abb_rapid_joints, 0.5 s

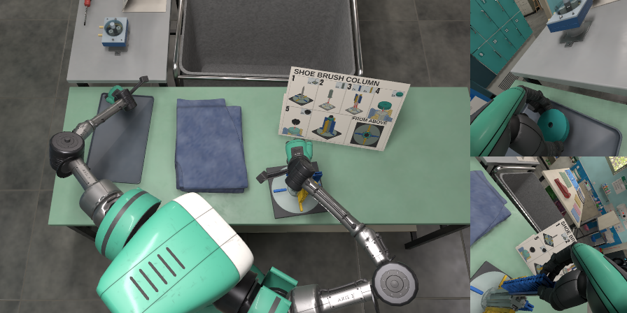R joints 128 47 -113 124 73 -59 45, 455 -81 334, 17 -18 -97, 81 58 4, 11, tips 16 32 125, 24 58 126, 7 59 126, -10 43 56, -22 42 51. L joints 66 76 -94 75 46 -53 107, 453 633 50, 14 -2 -99, -18 -98 0, 48, tips 15 -15 125, 24 -78 125, 6 -77 125, -10 -40 59, -21 -40 54. Torso joints 329. Base. Camera -36 -137 1531, 32 17 -93, 50 -86 1
T_ROB_R: MoveAbsJ [127.7,47.0,-113.2,124.4,73.1,-58.6,44.9], vmax, fine, tool0;
T_ROB_R: g_MoveTo 10.9;
T_ROB_R: Set_thumb [15.8,32.4,124.6];
T_ROB_R: Set_index [24.3,57.8,125.8];
T_ROB_R: Set_middle [7.0,58.7,125.7];
T_ROB_R: Set_ring [-10.3,42.9,56.1];
T_ROB_R: Set_little [-22.0,41.7,51.0];
T_ROB_L: MoveAbsJ [65.9,76.4,-93.8,74.7,46.4,-52.6,107.0], vmax, fine, tool0;
T_ROB_L: g_MoveTo 47.6;
T_ROB_L: Set_thumb [15.0,-14.7,124.7];
T_ROB_L: Set_index [23.8,-77.8,125.3];
T_ROB_L: Set_middle [5.8,-76.8,124.7];
T_ROB_L: Set_ring [-9.6,-40.0,59.0];
T_ROB_L: Set_little [-21.3,-39.9,53.9];
Set_torso [329.0];
Set_base [0.0,0.0,0.0];

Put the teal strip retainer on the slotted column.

T_ROB_R: g_MoveTo 0.0;
T_ROB_R: Set_thumb [16.8,42.4,121.6];
T_ROB_R: Set_index [23.1,51.8,123.8];
T_ROB_R: Set_middle [6.6,53.9,124.0];
T_ROB_R: Set_ring [-10.4,43.2,56.0];
T_ROB_R: Set_little [-21.5,41.3,51.7];
T_ROB_L: MoveAbsJ [67.9,79.1,-91.7,78.3,47.4,-55.9,104.2], vmax, fine, tool0;
T_ROB_L: g_MoveTo 32.7;
T_ROB_L: Set_thumb [18.0,-44.6,117.5];
T_ROB_L: Set_index [22.2,-59.8,122.3];
T_ROB_L: Set_middle [5.8,-64.9,121.7];
T_ROB_L: Set_ring [-10.1,-41.4,56.8];
T_ROB_L: Set_little [-21.4,-41.4,51.2];
Set_base [0.0,-0.1,0.0];
